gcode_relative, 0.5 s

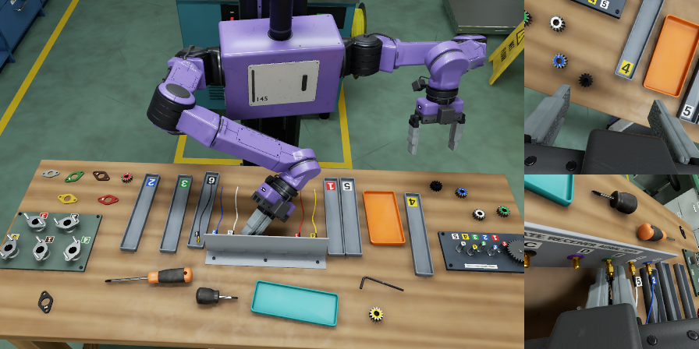R 545 -140 39, 53 -68 -50, -11 -64 76, 8. L 419 332 154, 37 0 -93, 0 -100 0, 94. Base. Camera 1093 -171 950, -62 7 -78, 12 99 0

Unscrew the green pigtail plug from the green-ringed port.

T1 G91 G1 X0.8 Y1.7 Z0.7 A26.9 B-4.2 C-1.0 S22.6
